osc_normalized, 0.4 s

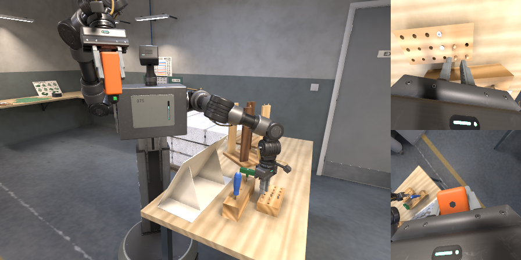R 614 -142 602, 42 12 -90, 27 -96 0, 42. L 506 442 87, 0 0 -100, 44 -90 0, 21. Base. Camera 1234 -88 636, -92 26 -30, 27 96 1

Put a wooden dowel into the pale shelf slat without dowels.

[0.000, 0.000, 0.000, 0.000, 0.000, 0.000, 0.42, -0.005, 0.005, -0.093, 0.010, -0.008, 0.000, 0.62, 0.000, 0.000, 0.000]
